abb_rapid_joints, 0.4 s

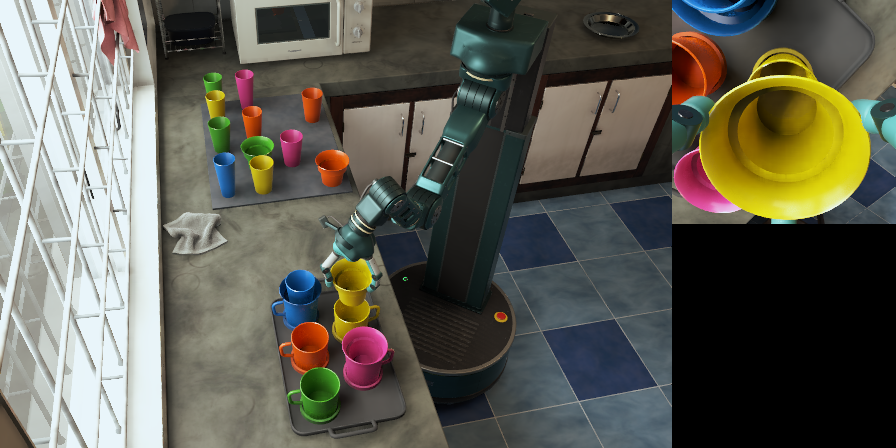R joints 5 54 87 -24 -106 -157, 621 -90 211, 0 -1 -100, -75 66 -1, 91, tips 0 -57 152, 45 26 152, -45 26 152. Torso joints 598. Base. Camera 1561 351 1375, -64 -33 -69, -47 88 1
MoveAbsJ [5.0,54.3,87.0,-23.6,-105.7,-157.4], vmax, fine, tool0;
g_MoveTo 90.7;
Set_thumb [0.0,-57.0,152.2];
Set_index [45.1,26.1,152.2];
Set_middle [-44.9,25.9,152.3];
Set_torso [598.3];
Set_base [0.0,0.0,0.0];

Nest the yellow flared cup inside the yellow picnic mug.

MoveAbsJ [4.2,52.0,86.9,-23.2,-103.3,-156.5], vmax, fine, tool0;
g_MoveTo 75.9;
Set_thumb [0.0,-48.0,151.6];
Set_index [31.3,17.8,150.5];
Set_middle [-31.1,18.6,150.6];
